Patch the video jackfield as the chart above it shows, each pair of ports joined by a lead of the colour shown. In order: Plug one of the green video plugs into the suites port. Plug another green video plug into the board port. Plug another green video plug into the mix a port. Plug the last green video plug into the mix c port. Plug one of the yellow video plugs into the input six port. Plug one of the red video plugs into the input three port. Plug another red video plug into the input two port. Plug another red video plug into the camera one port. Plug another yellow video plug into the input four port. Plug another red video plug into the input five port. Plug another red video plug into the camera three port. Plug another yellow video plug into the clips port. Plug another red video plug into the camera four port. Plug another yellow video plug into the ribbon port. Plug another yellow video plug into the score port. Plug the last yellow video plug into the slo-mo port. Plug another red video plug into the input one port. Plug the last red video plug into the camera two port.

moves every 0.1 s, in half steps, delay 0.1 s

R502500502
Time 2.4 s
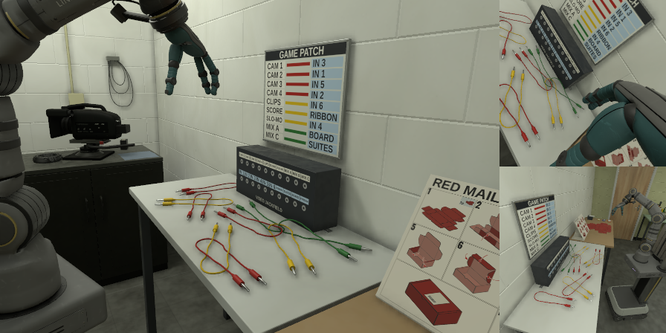C514 R471502407500600500563500578081t513490603i518589604m503590605e390495389

Rm500499500
Ri498500500m500484499
Ri496500500m500463488
Ri496500500m501453468
Ri497500500m502465463
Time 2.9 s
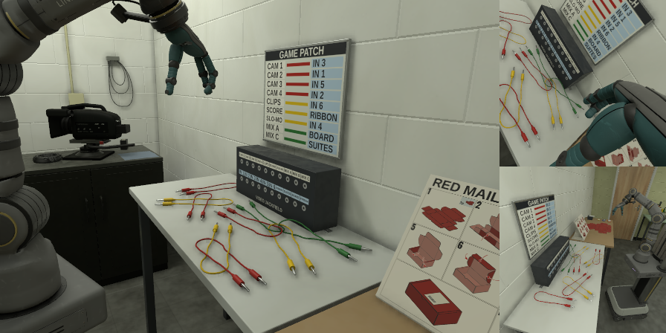C514 R471502407500600500563500578068t513490603i514589604m504552592e390495389

hold
hold
Rm500499494
Rm500500496
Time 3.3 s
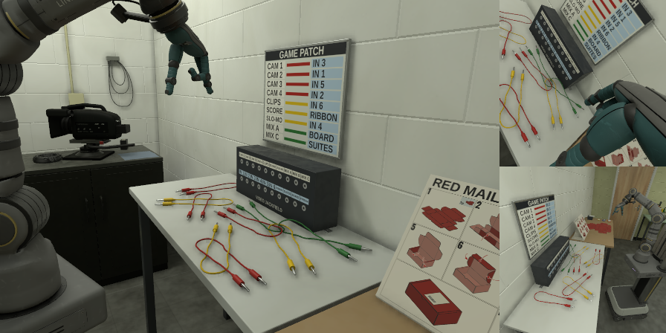C514 R471502407500600500563500578060t513489603i513589604m505536566e390495389

Rm500500497 B502503497
B509509491
B518518482
B527526473
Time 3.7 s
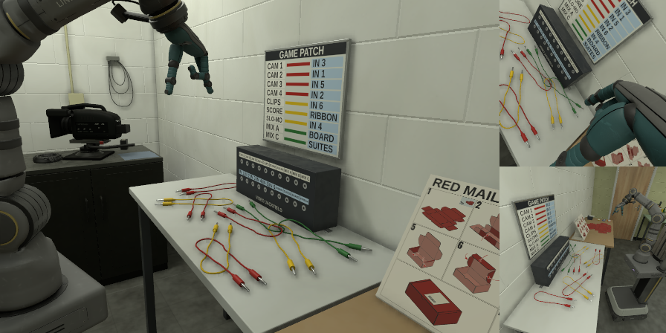C514 R472502409500600500565500576060t513489603i513589604m505536563e390495394

B534533465
B540538460
B544542456
B546543453
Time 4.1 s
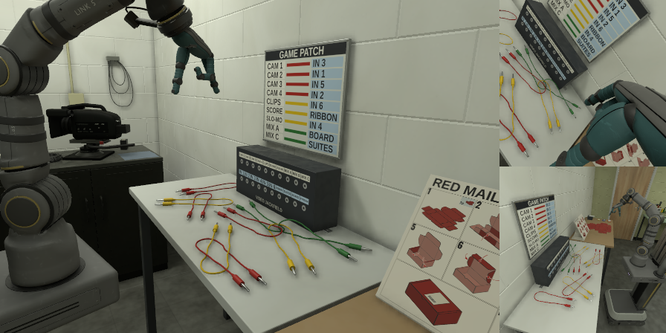C514 R473502422500600500574500568060t513489603i513589604m505536563e390495415

B546543453
B544542455
B540539459
B534533464
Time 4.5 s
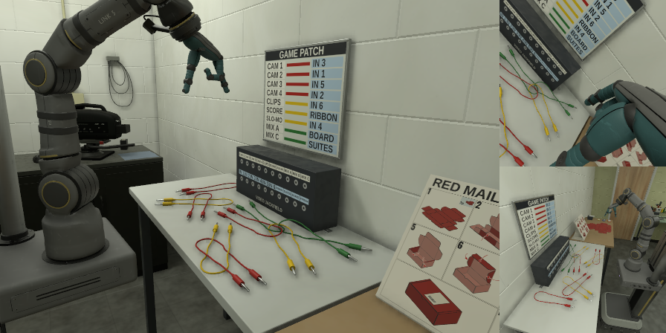C514 R477502436500600500582500557060t513489603i513589604m505536563e393495440

R501500496 B527526472
B519519480
B510510489
hold
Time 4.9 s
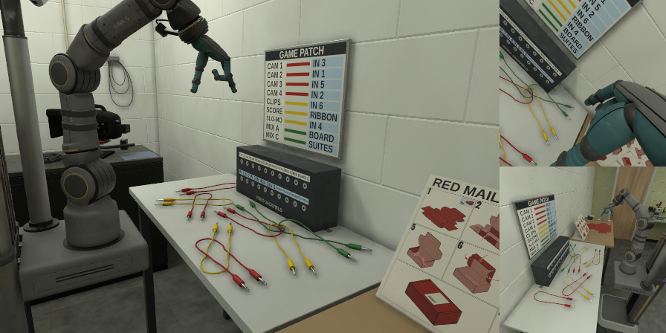C514 R479502442500600500586500552060t513489603i513589604m505536563e396495451

hold
hold
hold
hold
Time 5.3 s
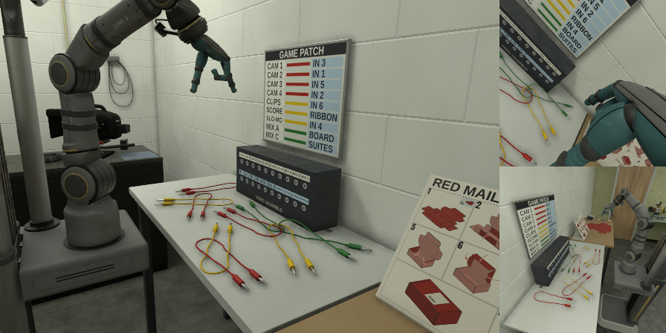C514 R479502441500600500586500552060t513489603i513589604m505536563e396495451

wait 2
R508518527502500500500t500505501i500495501
R516536558504500497500t500511501i500490501
R522558588508502497500t500512501i500487501
R524572604513504494500t500513500i500487500
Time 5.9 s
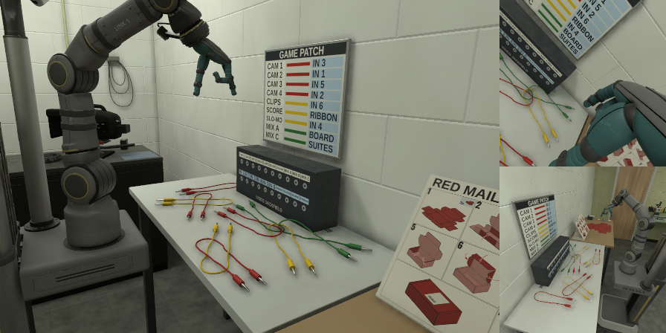C514 R480506446501600501586499552049t513497605i513581605m505536563e392495452

R521586612519504491500t500512500i500487500
R519594614527506488500t500512500i500488500
R513602615533508488500t500512500i500489500
R511606612539510487500t500505500i500495500
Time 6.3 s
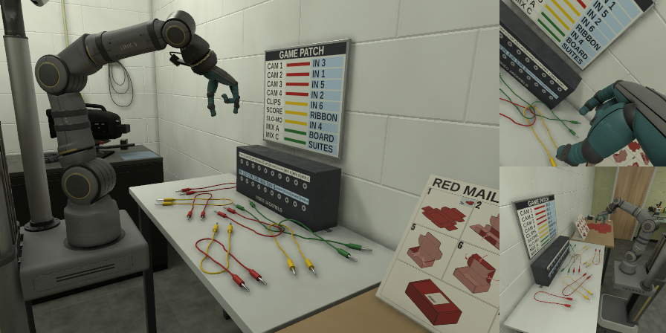C514 R484520465506599513587489549027t513511605i513565605m505536563e384496453

R508610606541510487500t501521496i502480495m500500498
R508612604543510486500t500500499i500498500m500501500
R513614601541512491500t500501500i500499500
R517616601538510497500t500495501i499508502m500500501
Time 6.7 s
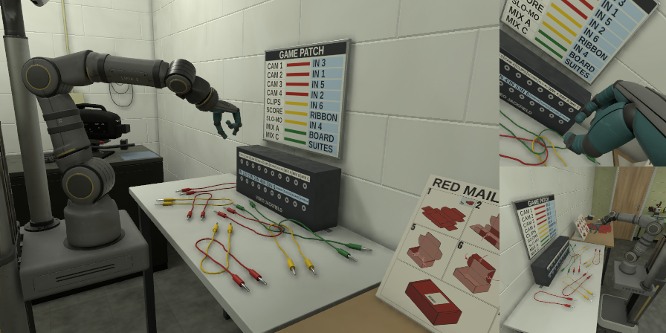C514 R485538484514593535587472539010t513522603i514554604m505537562e380497451

R525618600531510506500t500498501i499504501
R531618599526508513500
R539616598521504521500
R545614599518502528500
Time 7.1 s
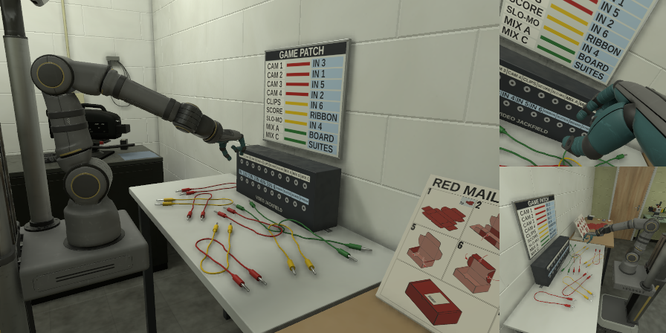C514 R489557502513585550590469530017t513519604i513559606m505537563e394495451

R551612600516498532500
R554610602515496534500
R556610602513496535500
R555608600512496533500e633560561
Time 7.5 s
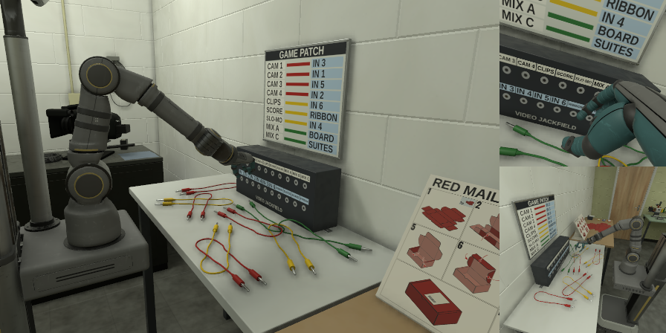C514 R496575519497582557594484528017t513519604i513560606m505537563e417498462

R549604596510496529500
R544596591509498523500
R537584580508498515500
R529570569507500509500
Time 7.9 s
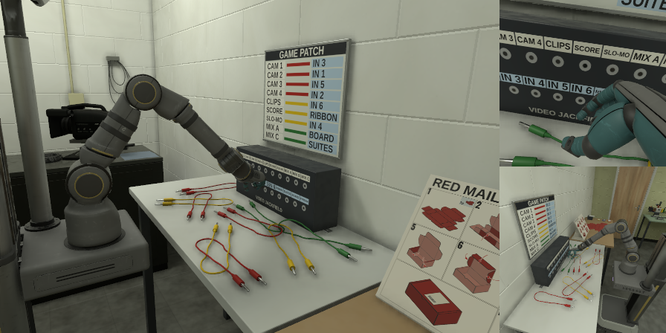C514 R503592534482577561595498530017t513519604i513560606m505537563e435510471

R520546544
R511522523
R505506507
hold
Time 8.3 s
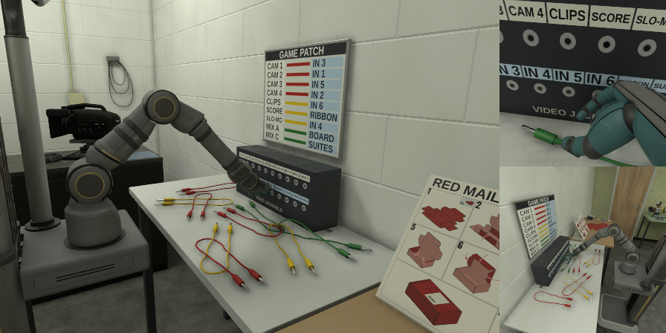C514 R506600542480575563595500530017t513519604i513560606m505537563e439515474

hold
hold
hold
hold
R502498498
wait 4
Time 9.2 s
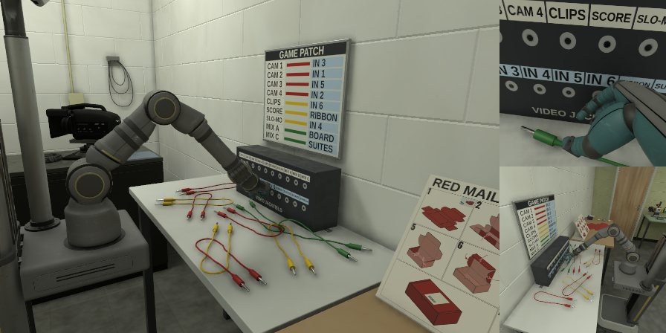C514 R506600542480575563595500530017t513519604i513560606m505537563e439515474

R496512515
R490526530
R487538538
R487542538
R488540534
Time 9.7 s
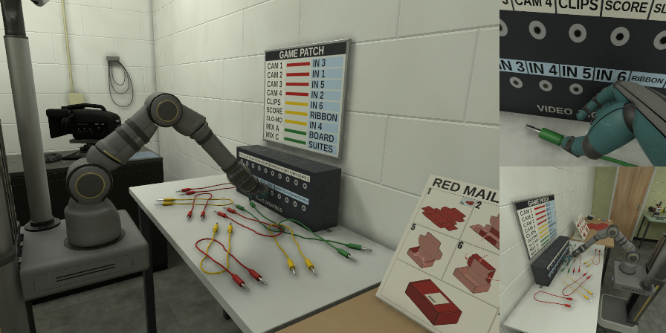C514 R505604546480575563595500530017t513519604i513560606m505537563e441518477

R489536526t500504500i500496500
R492530519t500506500i500494500
R495526511i500494500
R499518506t500505500i500494500
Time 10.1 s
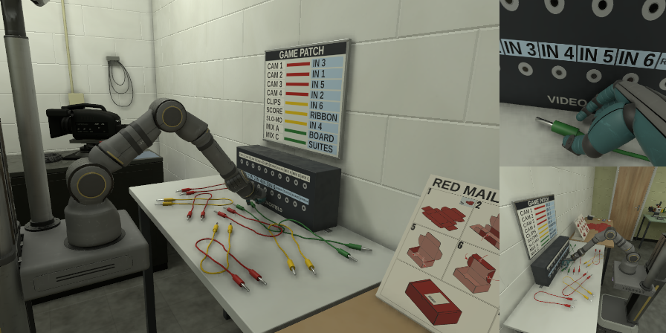C514 R503610551480575563595500530011t513523605i513556606m505536563e442522481

Rt500504500i501494500
Rt500504500i501494500
Rt499505500i500493500
Rt500507498i501492497m500500499
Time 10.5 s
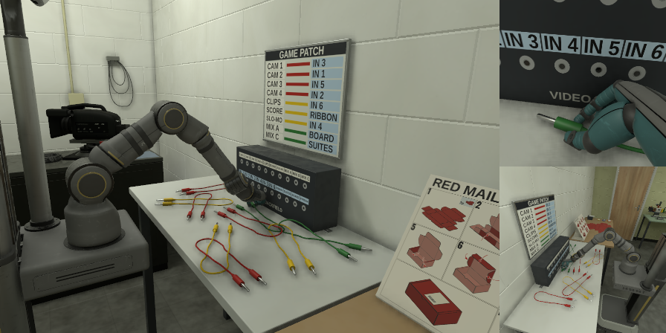C514 R503611551480575563595500530005t514526605i514550606m505536563e442522481

Rt500515495i502485494m500500497
Rt502521491i504480489
Rt501520492i504481491m500500497
Rt501522492i504479491m500500497
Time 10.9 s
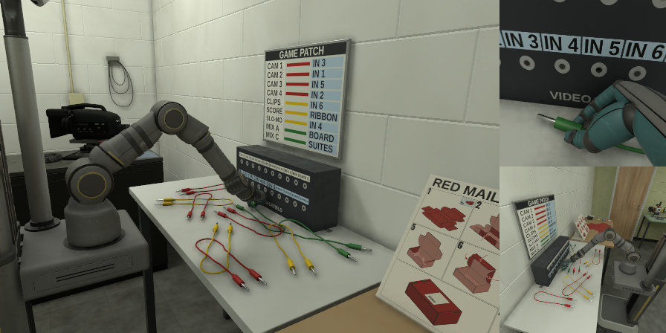C514 R503612551480575563595500530003t514527604i513548605m505537560e442522481

Rt501521492
R502484498m500500497
R501454496498502502500
R503418490497506506500t501519493i503482492m500500497
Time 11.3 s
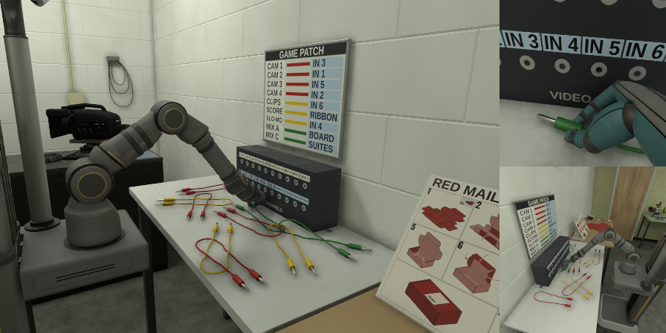C514 R503611551480575563595500530003t513527604i513549606m505537557e442521481

R505390479493510511500t500512496i502488495
R512388466488516518500t501510497i499489496m500500498
R518404453483524526500t504510497m500501498
R520430441482532535500t505511497
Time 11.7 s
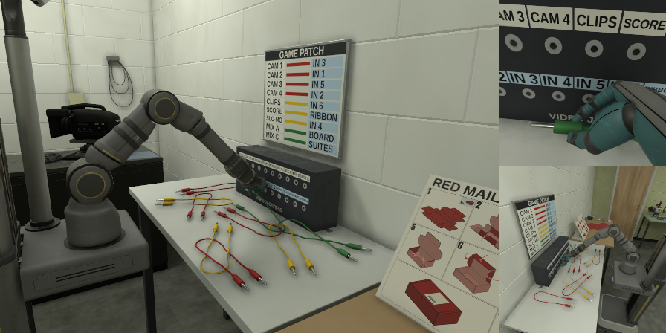C514 R504594548479576561597508524003t511527604i514549606m505537554e434512476

R521456431483538539500t504513496i502487495
R521472429487542536500t503515495i503485494
R519484429492546529500t502517494i503483493
R515490433497550523500t501515495i503485494
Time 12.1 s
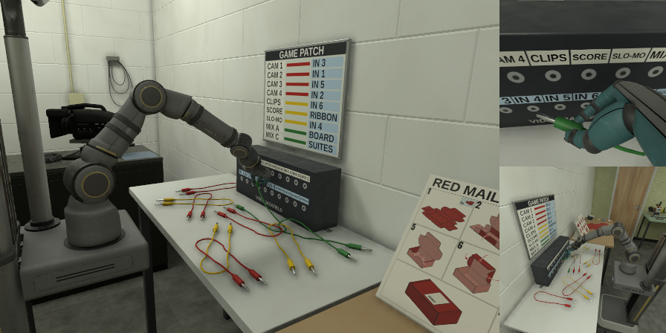C514 R507586537476577559596529502004t514527604i514549606m505538553e428509480

R510494438500552514500t500511497i501490497
R507494443503554508500
R503496447502554502500
R502498451501556496500t501510497
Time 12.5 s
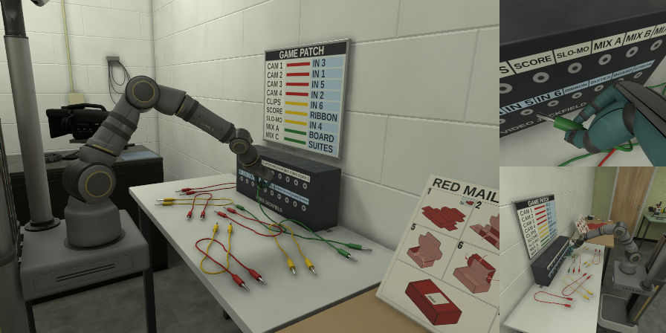C514 R509585527488575565589536474004t514527604i513550606m505538553e423506480

R498500454501556492500
R499502458499554490500t501511497i502487496
R501504462498554488500t501513496i503485494
R504508465496554488500t501515495i503483493
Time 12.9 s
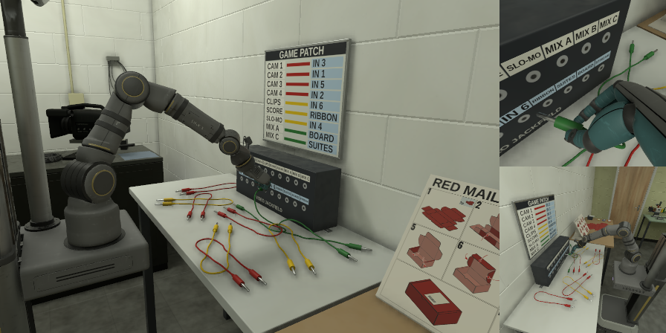C514 R510585519512575565578533447004t514527605i513549606m505538553e415505484

R508512469496552488500t501518494i503482493
R513518474496550488500t501520493i503481492
R520530481496544488500t502522492i504479491
R525540491497538490500t501516494i502483493
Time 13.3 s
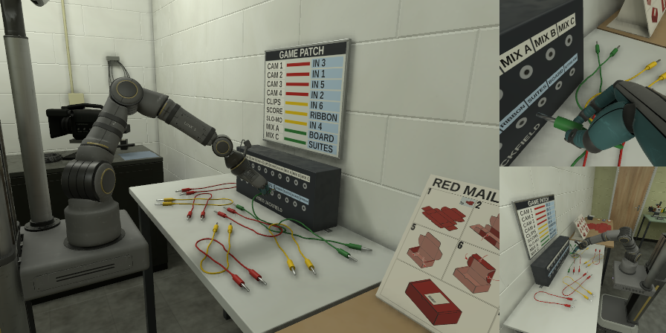C514 R512588514535575557561527426003t514528604i514549606m505538553e408513498

R528548500497526494500t501513496i501486494
R525544505497516496500t501510497i502489496
R517530504500508498500
hold
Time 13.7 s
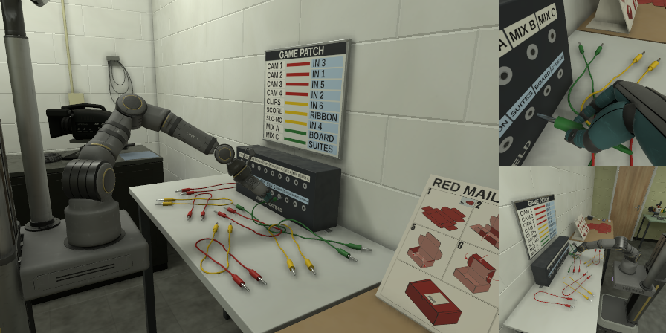C514 R516595514546574549551524417004t514527605i513549606m505538553e409523506

hold
hold
hold
R502500502498498502500
R505500505498496502500
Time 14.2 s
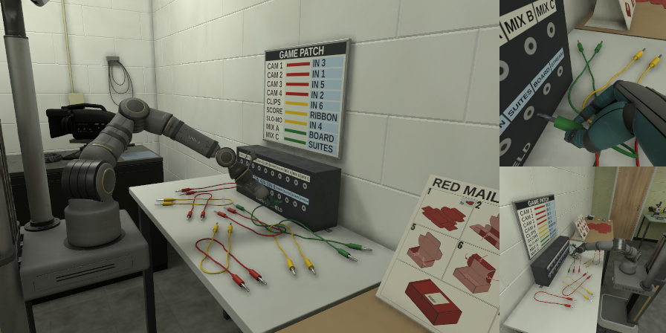C514 R517596514546574549550524417004t514527605i513549606m505538553e409524506

R507500505
R509498505
R510498503
R511498505
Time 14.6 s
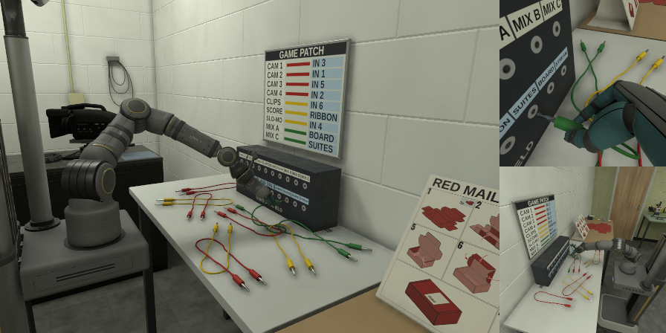C514 R518596515545574549551524417004t514527605i513549606m505538553e410524506

R511500505
R511500505
R511500505
R511498505
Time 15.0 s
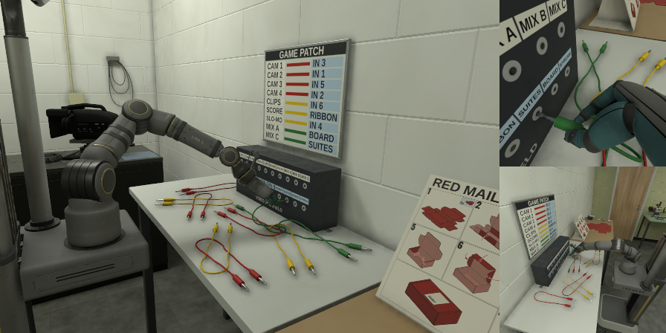C514 R520596516545574549551524418004t514527605i513549606m505538553e412525507

hold
hold
R502500500
hold
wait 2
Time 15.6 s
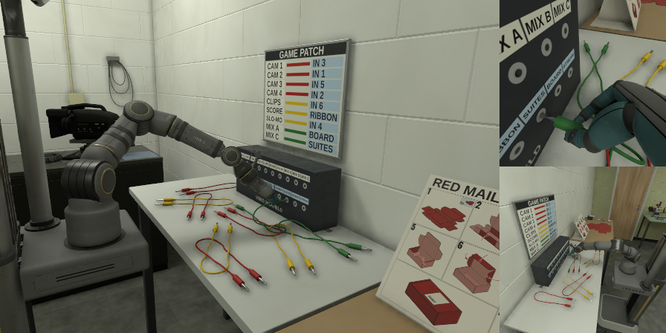C514 R520596517545574549551524418004t514527605i513549606m505538553e412526507

hold
R504500501t500516494i503483493m500500501
R509500505t501524490i505475488
R513498508t501525489i505474487
R513498510
R514498512m500500499
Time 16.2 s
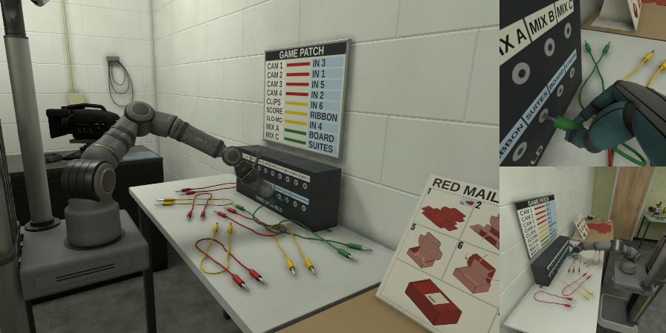C514 R522596518545575549551524417003t513528604i513549606m505538554e413527507

R514498516t503529486i506470483
R514498518t504533483i507466479
R517496520t505537478i509462474
R519498522t506540474i510459469
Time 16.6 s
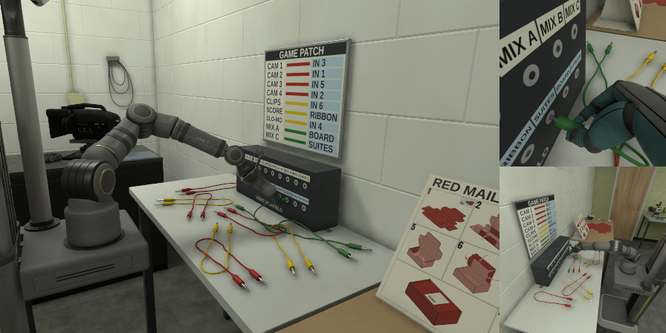C514 R523596519545575549551524417002t513529604i513549606m505538553e414529508

R523498523t508543470i512456464
R523500521t508542469i512454460
R518500516t508540471i513452459
R513498510t507536473i514450457
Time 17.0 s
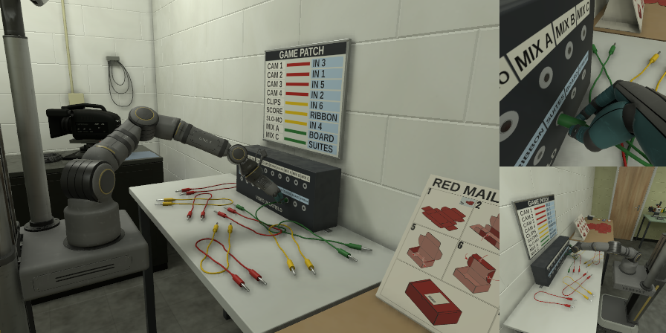C514 R525596521545575549551524417000t513535602i512555606m505538553e416531509

hold
Rt507535475
R513500508t507537471i513449461
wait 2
R510502497
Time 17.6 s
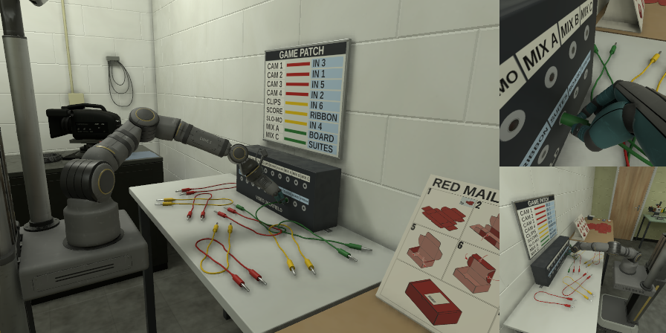C514 R525596522545575549550524417000t512537601i512557606m505538553e416531509

R508504487
R506504483
R504504485t506529481i510457475
Rt501511495i503484496
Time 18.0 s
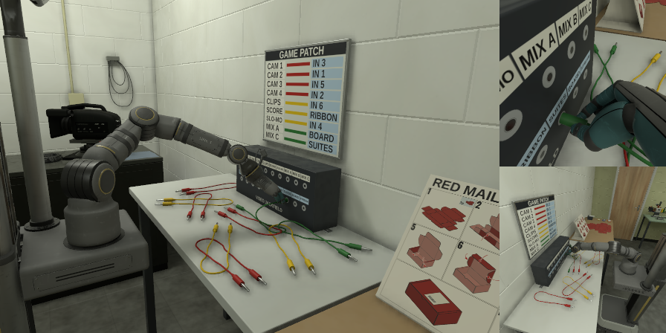C514 R525596521545574550551524418000t513535602i512555606m505538553e416530508

R507502489t499501499i500502500
Rt499502499i500505500
Rt499503498i499505500
Rt499503498i499505500
